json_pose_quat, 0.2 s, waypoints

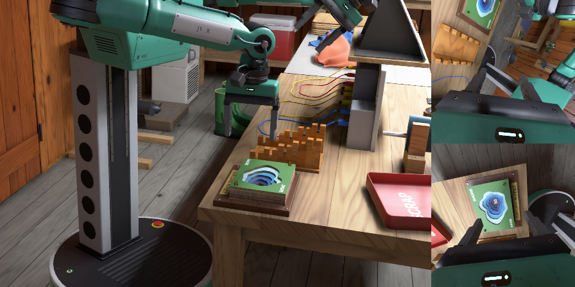R 589 -198 151, 1 0 -100, -91 -41 -1, 90. L 581 47 335, -49 -49 -72, -52 -50 69, 70. Base. Camera 1295 -1232 612, -57 74 -37, 78 62 4
{"right": {"position": [0.589, -0.198, 0.151], "rotation": [0.003, -0.840, 0.543, -0.006], "gripper": 0.090}, "left": {"position": [0.581, 0.047, 0.335], "rotation": [0.346, 0.855, -0.360, -0.143], "gripper": 0.070}, "base": [0.000, 0.000, 0.000]}

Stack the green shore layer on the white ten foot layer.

{"right": {"position": [0.591, -0.194, 0.162], "rotation": [0.001, -0.839, 0.544, -0.005]}, "left": {"position": [0.580, 0.047, 0.335]}}
